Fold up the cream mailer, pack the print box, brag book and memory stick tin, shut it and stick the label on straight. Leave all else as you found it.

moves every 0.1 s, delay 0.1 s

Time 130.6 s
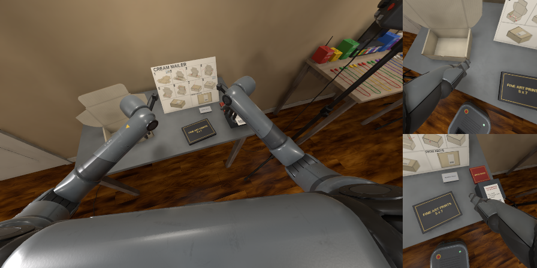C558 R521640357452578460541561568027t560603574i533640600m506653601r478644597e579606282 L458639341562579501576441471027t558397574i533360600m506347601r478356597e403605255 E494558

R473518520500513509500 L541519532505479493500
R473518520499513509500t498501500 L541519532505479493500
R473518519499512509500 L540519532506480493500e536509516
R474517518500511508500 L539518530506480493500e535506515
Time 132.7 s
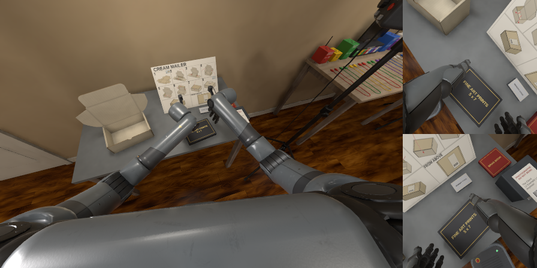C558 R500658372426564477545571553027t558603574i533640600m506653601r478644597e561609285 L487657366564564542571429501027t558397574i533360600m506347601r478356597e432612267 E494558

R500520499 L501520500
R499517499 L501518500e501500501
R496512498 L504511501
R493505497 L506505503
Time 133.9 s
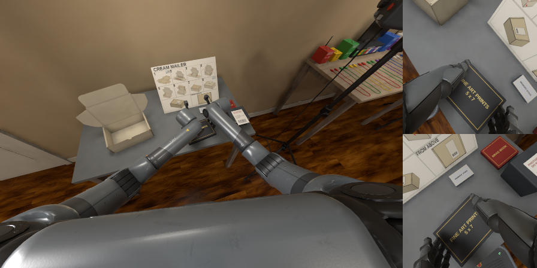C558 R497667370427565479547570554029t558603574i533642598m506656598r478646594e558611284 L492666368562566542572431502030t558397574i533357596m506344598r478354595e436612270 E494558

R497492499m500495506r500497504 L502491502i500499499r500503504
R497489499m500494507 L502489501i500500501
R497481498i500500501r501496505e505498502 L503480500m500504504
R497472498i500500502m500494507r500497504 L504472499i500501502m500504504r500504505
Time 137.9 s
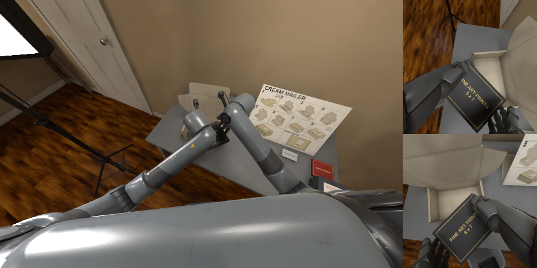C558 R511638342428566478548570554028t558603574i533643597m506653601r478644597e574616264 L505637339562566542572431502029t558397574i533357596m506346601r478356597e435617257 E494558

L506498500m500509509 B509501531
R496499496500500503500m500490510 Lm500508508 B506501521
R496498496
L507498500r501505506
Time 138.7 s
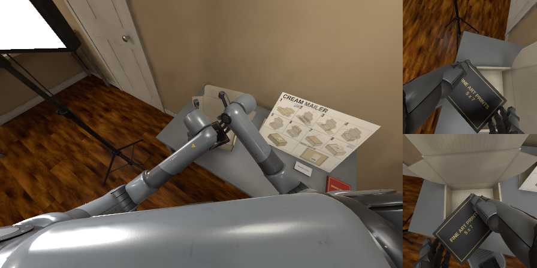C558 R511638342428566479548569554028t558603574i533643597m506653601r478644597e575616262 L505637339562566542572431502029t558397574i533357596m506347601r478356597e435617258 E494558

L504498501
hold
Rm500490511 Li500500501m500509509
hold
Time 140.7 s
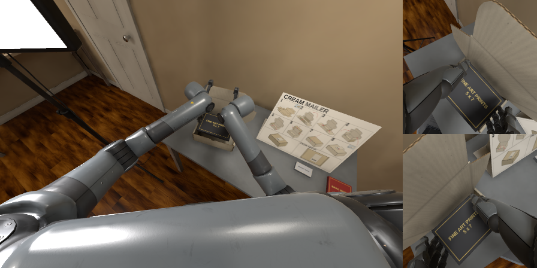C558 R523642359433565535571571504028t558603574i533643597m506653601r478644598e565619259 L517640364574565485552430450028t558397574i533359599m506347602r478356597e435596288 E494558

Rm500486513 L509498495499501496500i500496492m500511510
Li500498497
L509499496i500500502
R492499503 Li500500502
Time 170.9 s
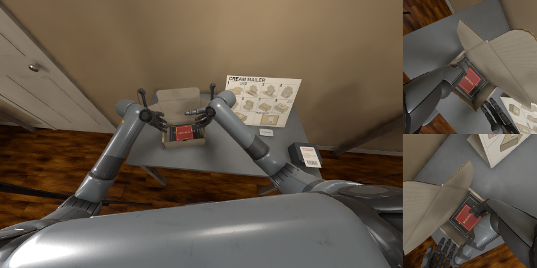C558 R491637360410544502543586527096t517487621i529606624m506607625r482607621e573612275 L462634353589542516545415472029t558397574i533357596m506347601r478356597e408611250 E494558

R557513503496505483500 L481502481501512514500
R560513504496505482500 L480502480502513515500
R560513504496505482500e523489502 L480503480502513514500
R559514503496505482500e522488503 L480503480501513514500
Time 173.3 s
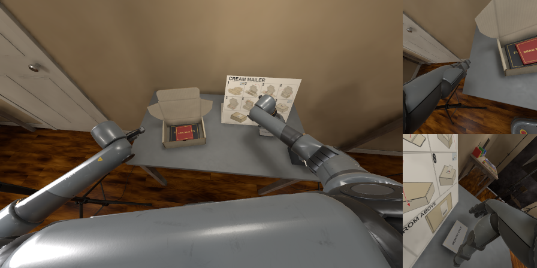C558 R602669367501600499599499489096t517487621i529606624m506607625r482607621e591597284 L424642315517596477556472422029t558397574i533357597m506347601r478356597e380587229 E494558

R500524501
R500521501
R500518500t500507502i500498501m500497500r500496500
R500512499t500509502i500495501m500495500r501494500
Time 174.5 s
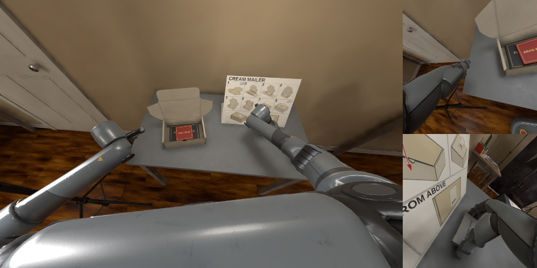C558 R602682367501600499599499489083t517499625i528597625m506599625r483598621e585600286 L424642315517596477556472422029t558397574i533357597m506347601r478356597e381587229 E494558

R500504500t500509501i499491501m500497500r500495500
hold
R500504499
hold
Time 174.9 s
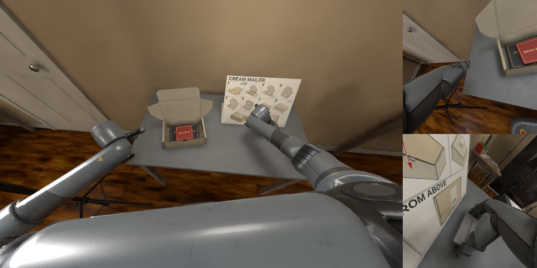C558 R602682368501600500599499489081t516499625i528596625m506598624r483593621e585600287 L424642315517596477556472422029t558397574i533357597m506347601r478356597e381587229 E494558

hold
Rt501510501m500497500
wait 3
R500503499
R500500499
R500496500
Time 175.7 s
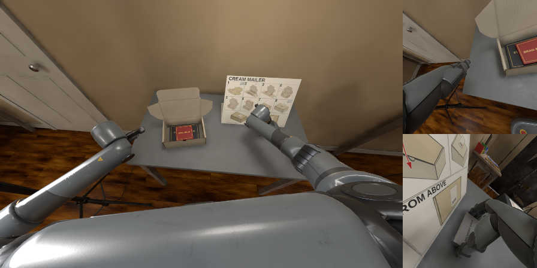C558 R602682367501600500599499489081t517499625i528596625m506597624r483593621e585600286 L424642315517596477556472422029t558397574i533357597m506347601r478356597e381587229 E494558

R501490500
R500483500
R500476499e514493497
R500469500e517490496
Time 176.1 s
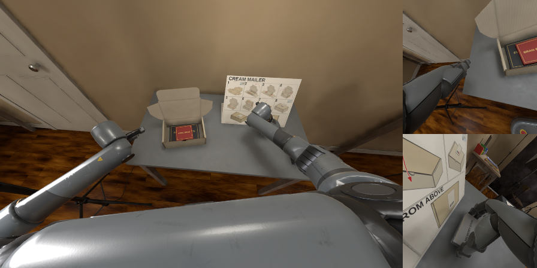C558 R602675367501600499599499489081t517499625i528596625m506597624r483593621e589598285 L424642315517596477556472422029t558397574i533357597m506347601r478356597e381587229 E494558

R500463501
R500464501
R500478500
R500492500
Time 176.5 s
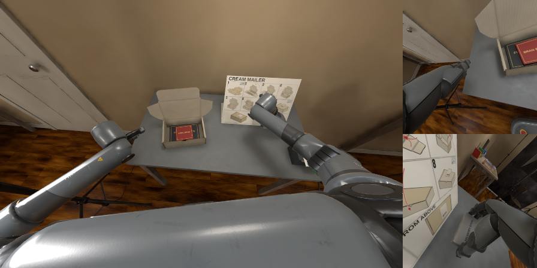C558 R602662367501600500599499489081t517499625i528596625m506597624r483593621e595595283 L424642315517596477556472422029t558397574i533357597m506347601r478356597e380587229 E494558

R500499500
hold
R497500500499499500500t502510501i499491501r500499500
R480499499498492503500
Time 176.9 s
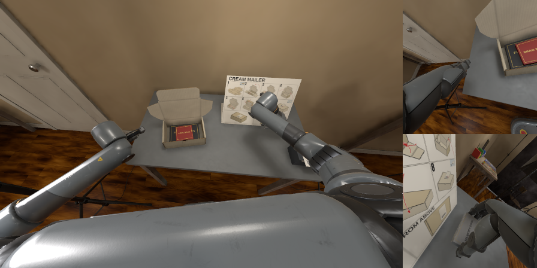C558 R601662367501600499599499490081t517499625i528596625m506597624r483593621e595595283 L424642315517596477556472422029t558397574i533357597m506347601r478356597e380587229 E494558

R461498498497484506500
R451497497496479507500e503501496
R445496498495477508500e501500499
R441496498495475510500e497501502
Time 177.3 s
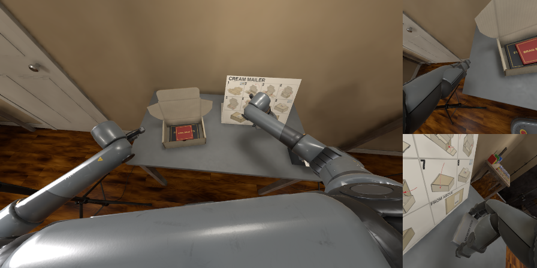C558 R581660366492599492598509519081t518499624i528596625m506597624r483592621e595595282 L424642315517596477556472422029t558397574i533357597m506347601r478356597e381587229 E494558

R438496499495474510500e494502504
R437496499495473510500e491502507
R435496498494473510500e489502510
R435496498494473510500e486502512
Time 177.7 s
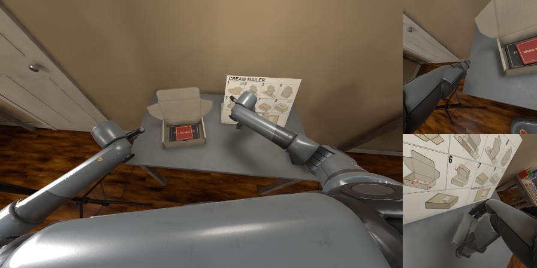C558 R553659365484596479580526554081t518499624i528596625m506597624r483592621e591596285 L424642315517596477556472422029t558397574i533357597m506347601r478356597e380587229 E494558

R435496498494473511500e483502513
R436496498495473511500e480500515
R437496498496473509500
R435496497501474506500
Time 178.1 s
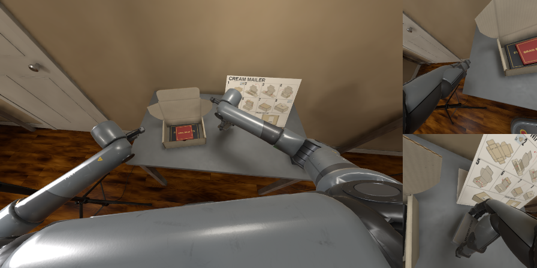C558 R525657363482591464547540578081t518499624i528596625m506597624r483592621e582597291 L424642315517596477556472422029t558397574i533357597m506347601r478356597e380587229 E494558

R435495496508476502500
R434495495514477500500
R435495494517479499500e476502509
R438495493517480498500e476500509
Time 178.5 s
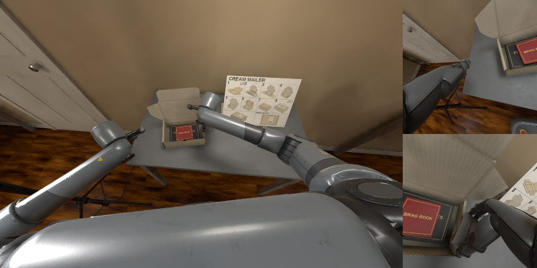C558 R497655361493597476516525595081t518499624i528596625m506597624r483592621e571598296 L424642315517596477556472422029t558397574i533357597m506347601r478356597e381587229 E494558

R442495494517481498500e475500508
R447497495516482498500
R454500496514485499500t500510501i500492501
R473514499508491500500
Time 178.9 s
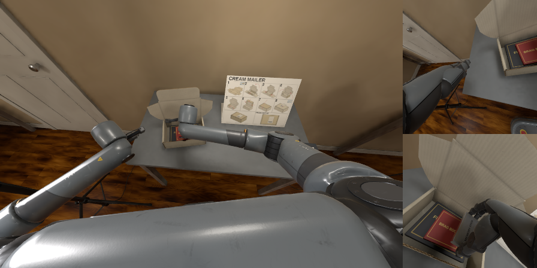C558 R474654359500600498490502599081t517499624i528596625m506597624r483592621e560598299 L424642315517596477556472422029t558397574i533357597m506347601r478356597e381587229 E494558

R491528503
R501534505
R502532504
R501526502e493503497
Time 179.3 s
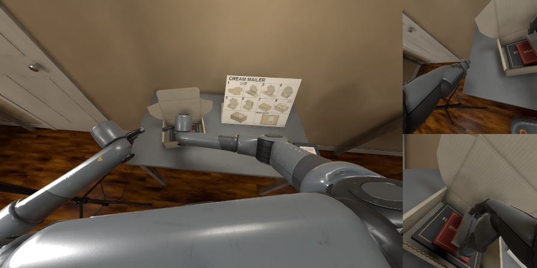C558 R471667361500600500487500599081t517499624i528596625m506597624r483592621e555601296 L424642315517596477556472422029t558397574i533357597m506347601r478356597e380587229 E494558

R500519500501500500500t501508501i500494501e495501498
R500510500t500503500i500498500m500499500
R501503500t500499500i500501500m500501500r500501500
Rt500499500i500501500m500502500r500502500
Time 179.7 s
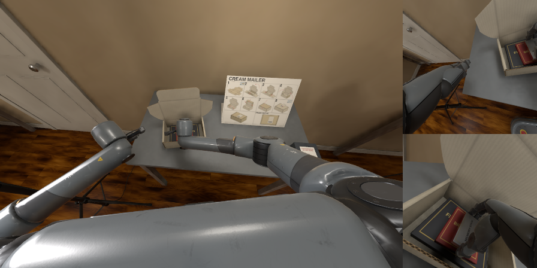C558 R471672361500600501487499599082t517498624i528596625m506597624r483592621e553601296 L424642315517596477556472422029t558397574i533357597m506347601r478356597e381587229 E494558

R501500500t500498500i500502500m500502500r500503500
Rt500498500i500502500m500503500r500503500
Rt500495499i500505500m500506500r499506500
Rr499510500
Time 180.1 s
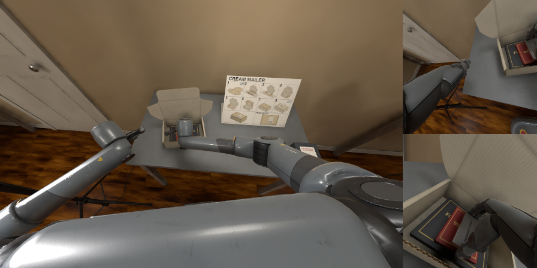C558 R471672361500600501487499599089t516494624i528600625m506601625r483596621e553601296 L424642315517596477556472422029t558397574i533357597m506347601r478356597e381587229 E494558

Rt500496499i500503500r499507500
Rm500501500r500504500
Rr500501500
hold
Rt501499500
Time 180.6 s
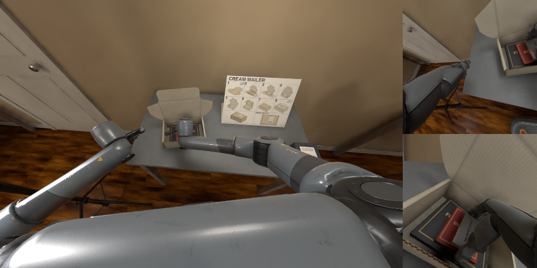C558 R471672361500600501487499599096t517490623i529601625m506604625r482604621e553601296 L424642315517596477556472422029t558397574i533357597m506347601r478356597e381587229 E494558

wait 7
R500499500
R500491500
R500481499
R500465496
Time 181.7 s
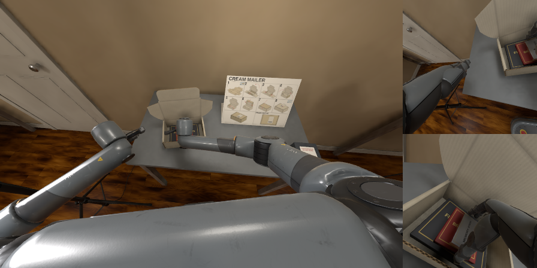C558 R471668361500600501487499599096t517490623i529601625m506604625r482604621e555601296 L424642315517596477556472422029t558397574i533357597m506347601r478356597e381587229 E494558

R501456494
R501469495e510493506
hold
R500499500
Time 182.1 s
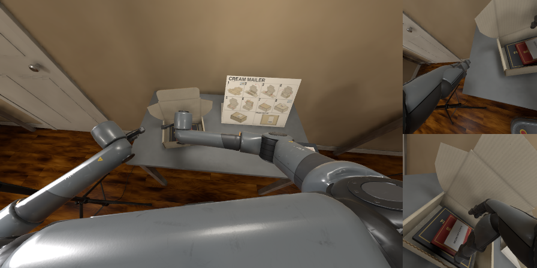C558 R472656359500600501487499599096t517490623i529601625m506604625r482604621e559598299 L424642315517596477556472422029t558397574i533357597m506347601r478356597e380587229 E494558

hold
hold
Lt510507504i499505505m500502502
Lt523532520i498513513m500510510r501505505
Lt514562538i497528523m500523517r502514513
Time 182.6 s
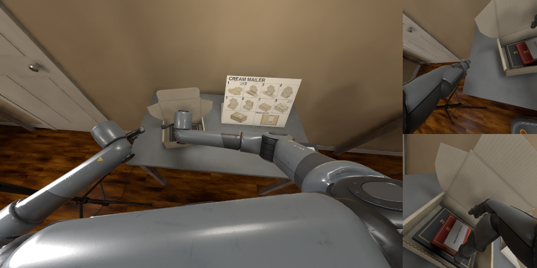C558 R472656359500600501487499599096t517490623i529601625m506604625r482604621e559598298 L424642315517596477556472422030t563400576i533360599m506348603r478356597e381587229 E494558

Lt480586545i497529521m500533519r503526519
Lt446584532i498520513m500529513r503530518
Lt449558513i499513506m500520507
Lt469530500m500512503r501513505
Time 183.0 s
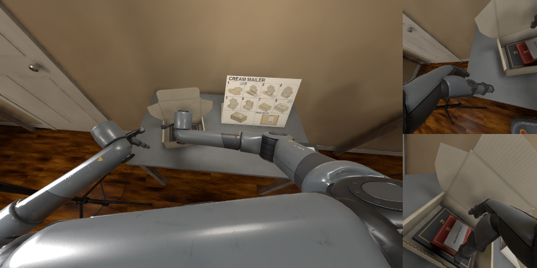C558 R472656359500600501487499599096t517490623i529601625m506604625r482604621e559598298 L424642315517596477556472422089t543491625i530389621m506383623r481385618e381587229 E494558

Lt488515496m500508500
Lt491507498m500504500
R500497500t500502501i500499500m500498500r500497500
R500478496505500501500t500508501i499493500m500492500r501492500
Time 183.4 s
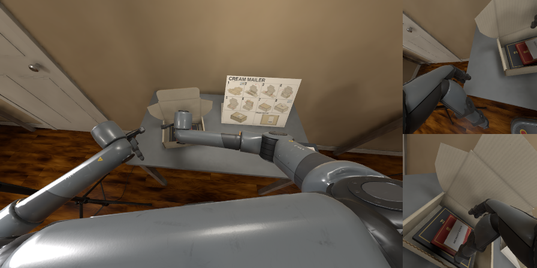C558 R472656359500600501487499599096t517490623i529601625m506604625r482604621e559598298 L424642315517596477556472422096t520513622i529396624m506393625r482393621e381587229 E494558

R501456492511500502500t500511501i499490500m500488500r501487500 Lt498500500
R503445489514500502500t499513500m500488500r501488500e517494503
R503444489514499501500t499510500i499493499m500488500r501488500e514492505 L501498500t499497501i500501500m500504500r500503500
R501453494509499500500t500510499i499491499m500488500r501488500e507492506 L500485504502502499500i500501500
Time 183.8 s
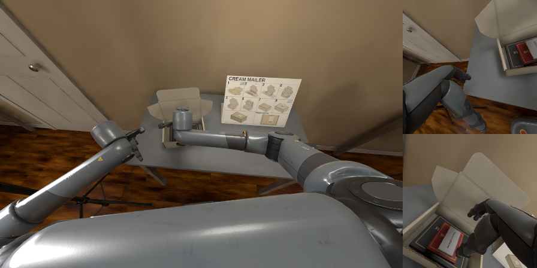C558 R472637356497599517487483598072t517503624i528591625m506592625r484590621e565596299 L424642315517596477556472422096t517513622i529396624m506392625r482393621e380587229 E494558

R499465501504500500500t500512500i499491500m500488500r501489500e501492507 L499470508503503498500t500498501m500502500r500501500
R498472505i499491500m500495500r500495500 L498461512504504497500i500499500r500504500
R498474506t500504500i500495500m500495500r500496500 L498459515504505496500t500496501i500499500m500501500r501507500
R499474507499500500500t500502500i500495500m500497500 L498458519504505496500t500497501i500498499r500501500
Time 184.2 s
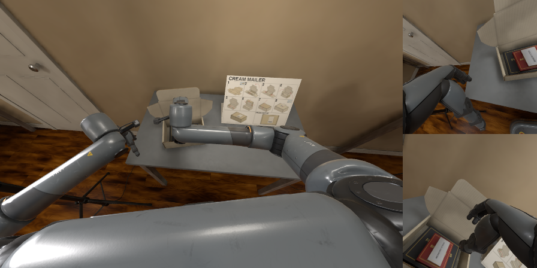C558 R472622357497597523487477596048t517515624i527580625m506580625r485579621e565593302 L424629319519596481551474418096t517511623i528401626m506395625r482398621e378583231 E494558

R498474509t500499500i500499500m500499500r500497500 L499459524505505496500t500492501i500504499m500507500r500503500e496490516
R497476511t500506499i500496499m500498499 L498464529505506496500t500490500i499508499m500512500r500504500
R497480513t500503500i500498500m500498500r500498500 L497470532505506495500t500490500i499508499m500512500r501506500
R497482513499500500500t500503500i500497500 L497476535505505495500t500491499i499508499m500511500r501510500
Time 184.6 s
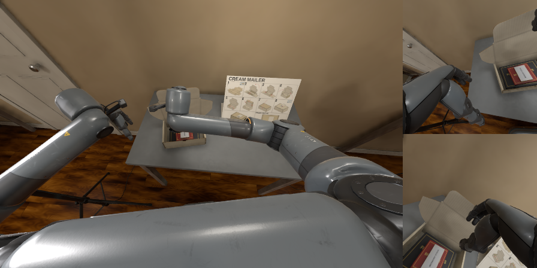C558 R471611361496597522487478597043t517517623i526576624m506577624r485576621e562589306 L423613330523596486543477413078t517500624i528407625m506405625r483403621e377580239 E494558

R497484514i500499500 L497481536506505495500t500497500i500501500m500501500r501509500
R497487514t500502500i500499500r500499500 L498487537506506496500t500499500i500501500m500501500r500501500
R497489514t500507499i500496499m500498499r500498500 L498491537506506496500t500495500i500505500m500505500r500502500
R497490514500500500500t500501500i500499500m500499500e495489508 L497496536506505495500t500489500i499511500m500512500r501507500
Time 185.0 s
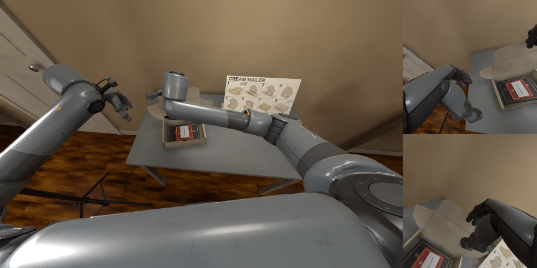C558 R469605367497598521487479597039t517519624i526574625m506576625r485575621e559586308 L422605346529595491533481408069t517495624i527411625m506410625r484410621e379581249 E494558

R497492514t500505500i500497500m500498500 L497501536506505495500t500489500i499511500m500512500r501511500
R497493513t500499500i500501500m500501500r500499500 L497506535505506496500t500489500i499511500m500511500r501511500
R497494512499500500500t500499500m500498500 L497510533506506496500t500498500i500502500m500501500r501508500
R497497511i500501500m500499500 L497516530506505496500t500502500i500501500m500502500r500501500
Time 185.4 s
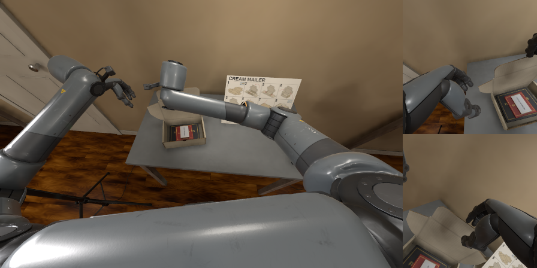C558 R468601373497598521487479597034t517523623i526572624m506574624r485573621e557582311 L421606362535594495524486404043t517483624i526424625m506424625r485421621e383583257 E494558

R497498510 L498520527506505496500t500498500i500503500m500503500r500504500
R498498508 L498523521505505496500r500504500
R499499506 L498524516505504496500t500495500
R499499505500500500500 L498523512505503497500t500496499i500503499m500502499
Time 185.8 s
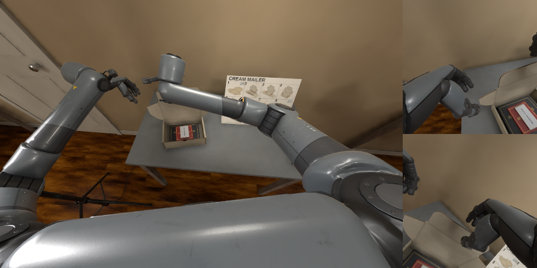C558 R467601377497598520487480597035t517521623i526573624m506573624r485573621e555580312 L421614373541591499515492401039t517482624i526427625m506426625r485426621e387587262 E494558

R499501504t500501500i500499500m500498500r500498500 L499521509504503497500t500499500i500500499m500501500
R500508504t500503500m500499500 L500514505t500499500i500499500
R500516504t500501500 L500505502501501500500
R500519504t500501500r500498500 Li500500501
